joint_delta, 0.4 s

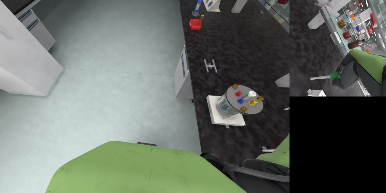R joints 40 57 70 -105 30, 418 -680 1203, -39 -13 -91, 27 -96 2, 7, tips 16 31 124, 16 59 126, 6 45 62, -10 43 56. Torso joints 851. Base. Camera 116 8 1589, 48 6 -87, 13 -99 0

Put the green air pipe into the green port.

R500501500500500493t502518495i503482493m500500500r500500500 B500500597
